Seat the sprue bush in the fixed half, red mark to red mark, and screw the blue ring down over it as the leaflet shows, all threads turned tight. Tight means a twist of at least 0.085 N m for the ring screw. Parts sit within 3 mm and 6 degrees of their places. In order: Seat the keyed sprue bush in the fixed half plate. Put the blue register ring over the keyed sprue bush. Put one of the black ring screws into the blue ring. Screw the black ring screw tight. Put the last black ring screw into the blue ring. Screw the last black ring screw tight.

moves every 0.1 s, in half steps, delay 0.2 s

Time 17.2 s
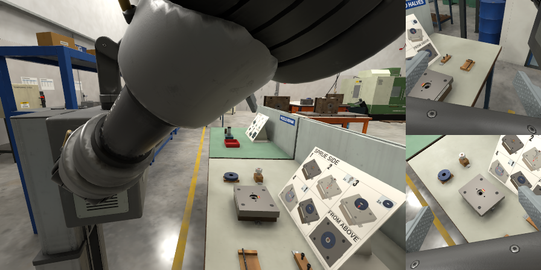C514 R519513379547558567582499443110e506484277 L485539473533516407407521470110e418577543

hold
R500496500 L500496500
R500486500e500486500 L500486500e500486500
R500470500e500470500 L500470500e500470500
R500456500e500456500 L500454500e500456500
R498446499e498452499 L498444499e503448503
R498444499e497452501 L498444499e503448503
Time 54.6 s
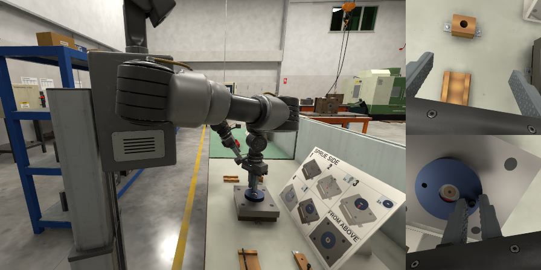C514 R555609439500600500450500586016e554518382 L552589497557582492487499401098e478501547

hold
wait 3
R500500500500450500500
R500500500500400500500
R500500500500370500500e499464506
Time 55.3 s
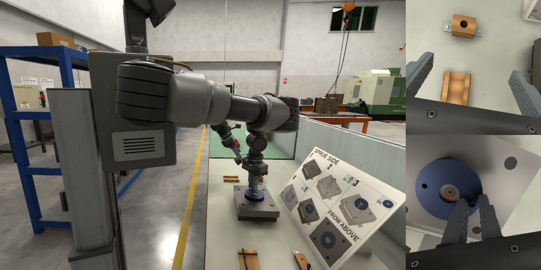C514 R555609438500600500442500581016e553518382 L552589497557582492487500401098e478501547

R498498499500368500500
R498498499500366500500
R500498500500368500500e495462515
R501500498500368500500
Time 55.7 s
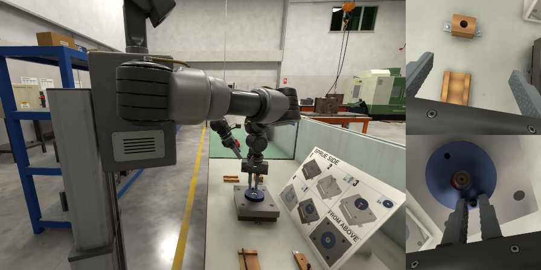C514 R555609439500600500400500506016e553511385 L552589497557582492487500401098e478501547

R501498498500368500500
R498500499500364500500e495478511
R497498501500366500500e498490505
R500500500502366501500e502500496
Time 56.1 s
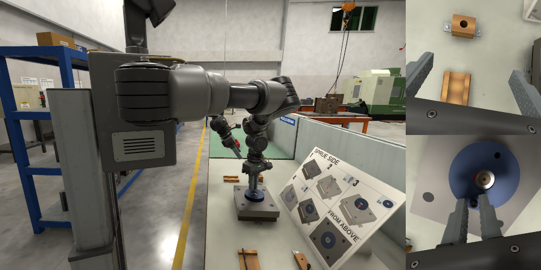C514 R555609438500600500433500426016e552505387 L552589497557582492487499401098e478501547

R503500499500368500500e502506496
R503498499500366500500
R500500500500366500500e499500502
R500498500500368500500e501502498
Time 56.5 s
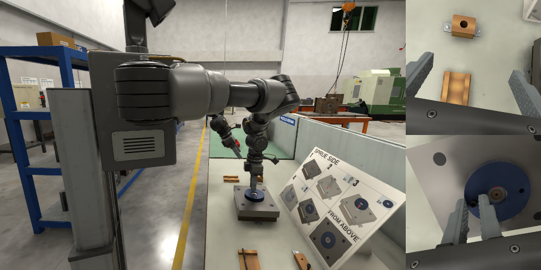C514 R555609438500600500516500401016e552505387 L552589497557582492487500401098e479501547

R497500501500366500500e501506498
R500498500500368500500e500500500
R500500500502366501500e503500499
R501500498502366501500e503498497
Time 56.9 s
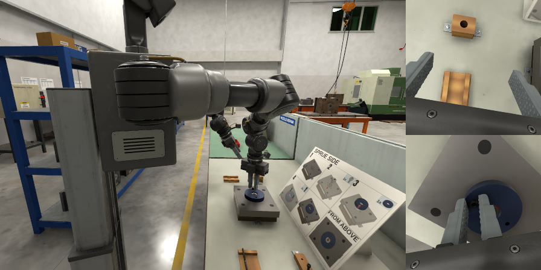C514 R555608439500600500587500451016e552504387 L552589497557582492487500401098e478501547

R500496500500368500500e498496499
R498502499500364500500e499502502
R500500500500364500500e501506498
R500498500500366500500
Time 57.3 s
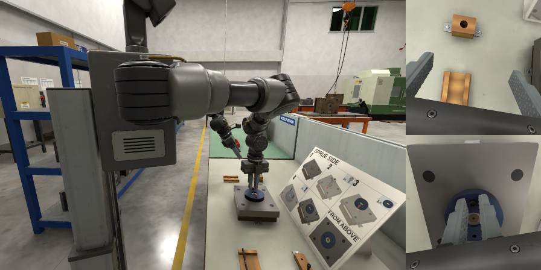C514 R555608438500600500593500538016e552504387 L552590497557582492487500401098e479501547

R500500500500374500484
R500498500500410500500
R498500499500452500500
hold
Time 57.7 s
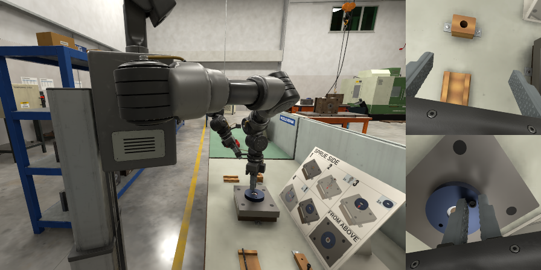C514 R555608438500600500537500593009e551501389 L552589497557582492487500401098e479501547

R500500500500496500500
hold
hold
hold
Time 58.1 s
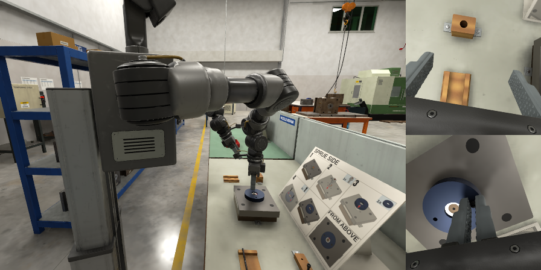C514 R555608438500600500530500595008e551501389 L552589497557582492487500401098e479501547

hold
R500500500500550500500
R500500500500600500500
R500500500502630501500
R500500500502632501500
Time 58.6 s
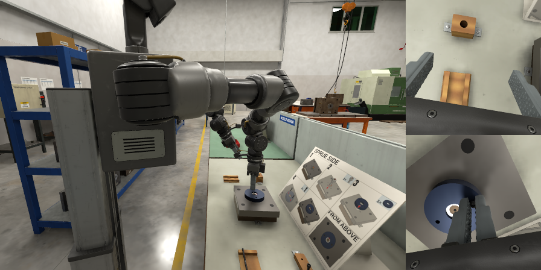C514 R555608438500600499558500582008e552503388 L552589497557582492487499401098e478501547

R500500500500634500500
R500500500500634500500
R500500500500634500500
R500500500500632500500
